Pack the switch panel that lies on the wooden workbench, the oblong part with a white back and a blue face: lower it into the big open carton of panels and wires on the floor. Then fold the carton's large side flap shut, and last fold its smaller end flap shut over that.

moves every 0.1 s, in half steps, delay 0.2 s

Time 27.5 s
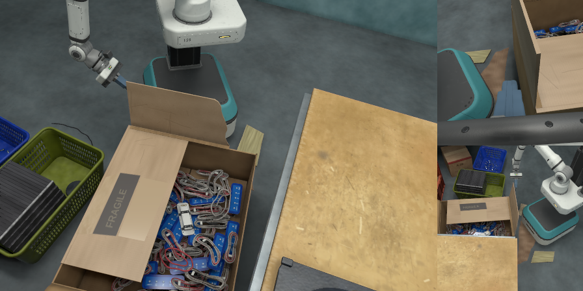C553 R435745497576562478472500404000e412619523

R496488434
R486494428500502500500
R487500425500504500500
R485512415500510500500
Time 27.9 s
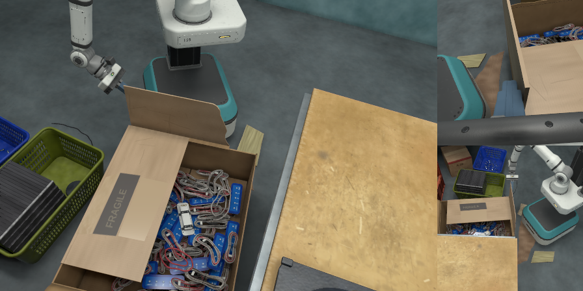C553 R436743484575562477471500404000e417619516

R488524404501516502500
R493540399502522504500
R498552401500526504500
R500568409500530504500
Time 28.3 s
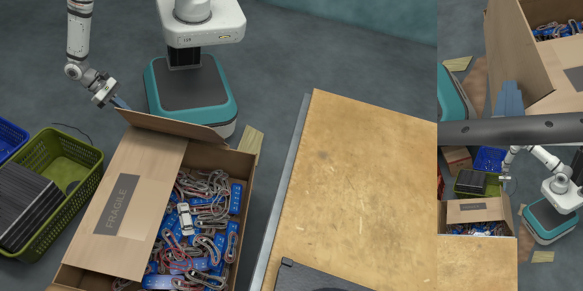C553 R433748465572563471461501408000e420626508

R503578418501530506500
R504582436503526505500
R504578452502522504500
R502568470501516502500
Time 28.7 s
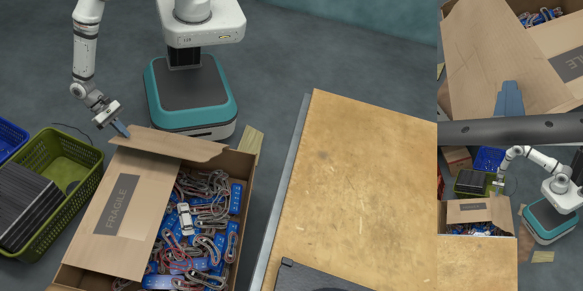C553 R434763447563566458444500417000e423639500

R500558479499510503500
R500548487
R500542491501502502500
R500532496
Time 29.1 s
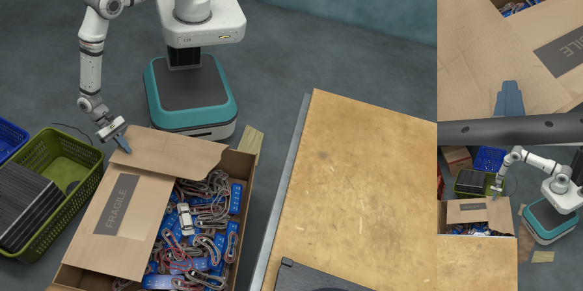C553 R434775442558566453438500422000e424650496

R500522500
R500514500
R500510500
R500506500
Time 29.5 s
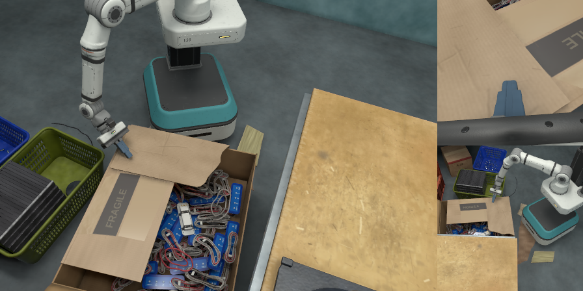C553 R434780442558567453437500422000e424655496

hold
hold
R496476505500500500540
R490444510500500500540
R477416517500500500540
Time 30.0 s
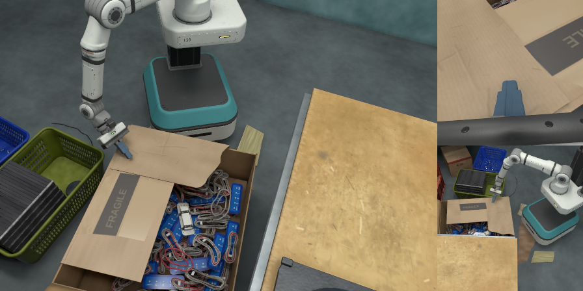C553 R434781442558567453437500422000e423654496

R470408523500500500540
R463406529500500500540
R463412529502500499540
R466428525502500499540
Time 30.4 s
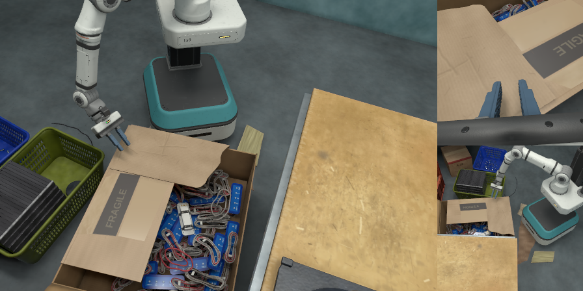C553 R429763446558567453437499422033e421636502

R475446521500500500540
R488470511500500500540
R497490504500498500540
R499500498500498500537
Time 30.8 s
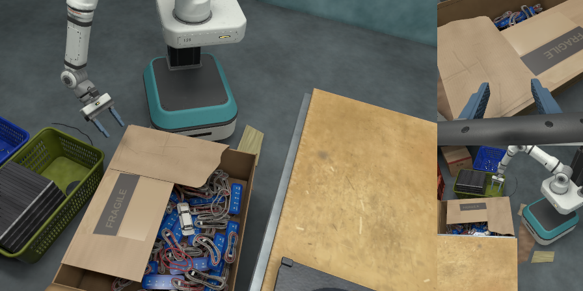C553 R422749451557567453437500422069e420626508

R499502498
hold
hold
hold
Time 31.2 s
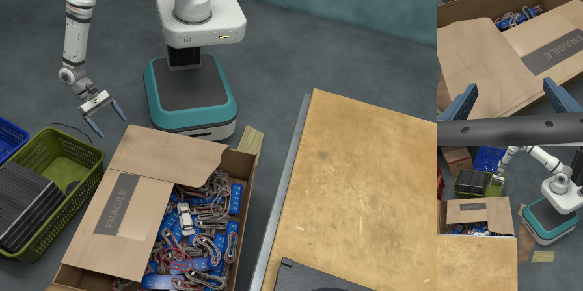C553 R422749451558567453438500422105e420627507

hold
hold
hold
hold
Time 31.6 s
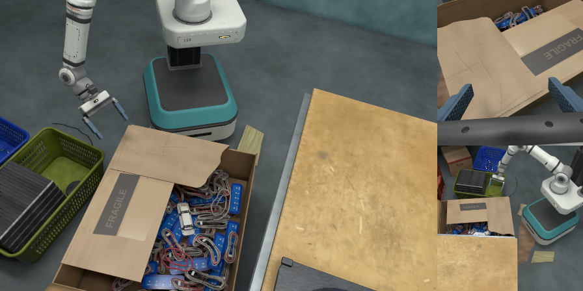C553 R422749451558567453437500422110e420627507

hold
hold
hold
hold
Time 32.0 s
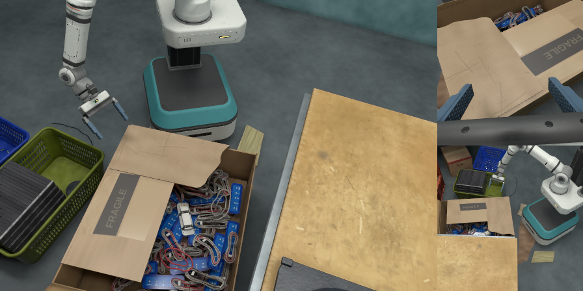C553 R422749451558567453437500422110e420627507

done
